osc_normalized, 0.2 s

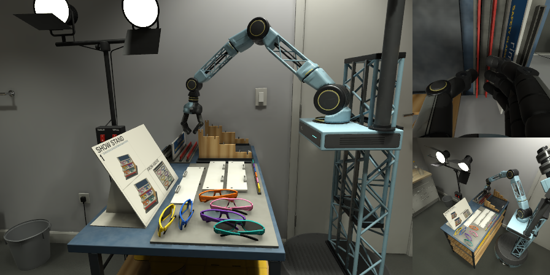R 773 -286 153, 10 -1 -99, 99 -2 10, 12, tips 0 -19 176, 30 16 178, 0 16 178, -30 16 178. Base. Camera 527 1260 452, 10 -97 -22, -99 -9 -3

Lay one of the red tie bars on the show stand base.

[0.000, 0.001, -0.132, 0.000, 0.000, 0.000, 0.84, 0.000, 0.000, 0.000, 0.000, 0.000, 0.000, 0.000, 0.000, 0.000, 0.000, 0.000, 0.000, 0.000, 0.000, 0.000]
